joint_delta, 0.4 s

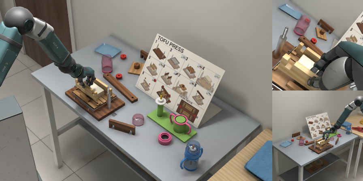R joints 66 41 112 -12 13, 311 -510 929, 14 2 -99, 23 -97 1, 7, tips 15 37 125, 22 58 125, 4 59 126. Torso joints 719. Base. Camera -1066 45 2137, 65 -40 -65, -51 -86 1

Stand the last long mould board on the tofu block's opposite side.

R499501498501500493t501516495i499490496m500494497 B510500496
